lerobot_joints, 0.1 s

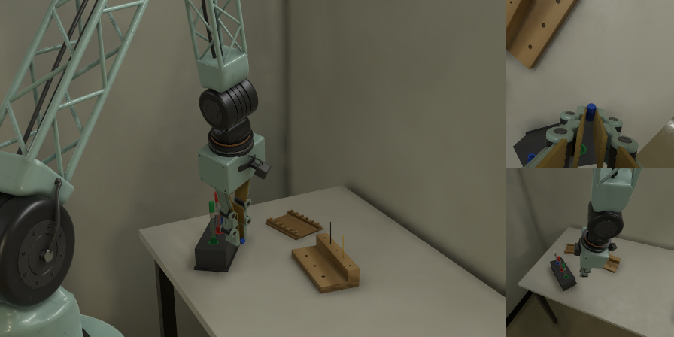R joints 52 40 127 -73 -8 -4, 481 -516 119, 25 -12 -96, -40 89 -22, 12. Torso joints 161. Base. Camera -929 69 895, 84 -38 -38, -42 -91 -3
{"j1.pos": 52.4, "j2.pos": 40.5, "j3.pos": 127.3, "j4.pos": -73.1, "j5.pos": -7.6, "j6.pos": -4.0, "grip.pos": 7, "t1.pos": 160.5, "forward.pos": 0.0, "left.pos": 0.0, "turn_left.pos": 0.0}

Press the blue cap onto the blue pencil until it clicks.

{"j1.pos": 46.8, "j2.pos": 38.4, "j3.pos": 125.8, "j4.pos": -76.6, "j5.pos": 2.0, "j6.pos": -1.2, "grip.pos": 0, "t1.pos": 160.5, "forward.pos": 0.0, "left.pos": -0.1, "turn_left.pos": 0.0}
